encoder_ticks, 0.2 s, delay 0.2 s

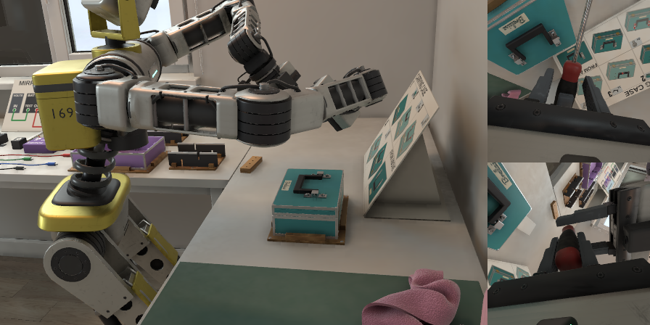R joints 85 26 -88 72 -30 75 155, 444 18 243, -46 78 -43, -62 7 78, 29. L joints 110 24 -102 121 68 -82 49, 434 37 233, 58 -2 -81, 65 62 45, 49. Torso joints 350. Base. Camera 281 -1114 552, 1 94 -34, 100 -3 -6
3020,2347,1043,2869,1711,2907,3815,29,3305,2317,891,3430,2826,1120,2601,49,350,0,0,2048

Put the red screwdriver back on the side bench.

3019,2348,1043,2869,1711,2907,3815,0,3305,2317,891,3431,2825,1120,2599,0,350,0,0,2048
